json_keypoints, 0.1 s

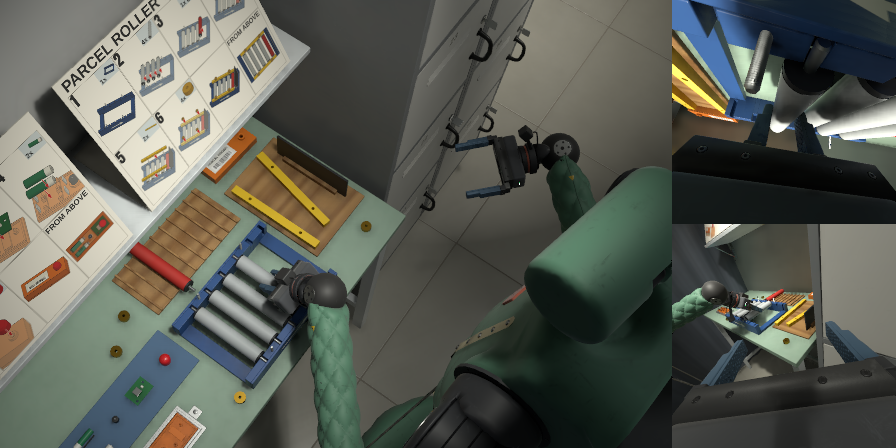R 422 -386 197, 64 75 -19, 76 -65 -2, 110. L 599 63 59, 69 7 -72, -10 99 0, 31. Base. Camera 129 505 1742, 25 -35 -90, -75 -66 5
{"right": {"points": [345.5, -475.7, 219.8, 373.0, -343.8, 198.2, 471.4, -428.7, 196.0]}, "left": {"points": [516.6, 54.2, 145.2, 596.6, 88.3, 58.6, 602.0, 37.4, 58.7]}, "base": [0.0, 0.0, 0.000]}

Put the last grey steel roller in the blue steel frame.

{"right": {"points": [345.4, -475.8, 219.8, 372.9, -343.9, 198.2, 471.3, -428.8, 196.0]}, "left": {"points": [515.4, 53.7, 135.9, 597.1, 72.4, 49.4, 599.2, 52.2, 49.4]}, "base": [0.0, -0.1, 0.000]}
